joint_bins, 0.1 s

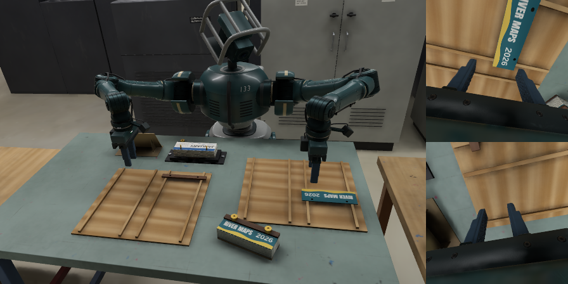R joints 121 54 -107 95 -73 96 -53, 467 -295 95, 2 0 -100, 100 4 2, 36. L joints 125 54 -115 93 -69 93 -54, 472 306 91, 1 -1 -100, 100 1 1, 70. Torso joints 251. Base. Camera 1318 209 696, -84 -21 -51, -20 98 -7

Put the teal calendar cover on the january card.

128 128 128 128 128 128 128 84 123 130 127 120 124 125 118 163 128 128 128 128
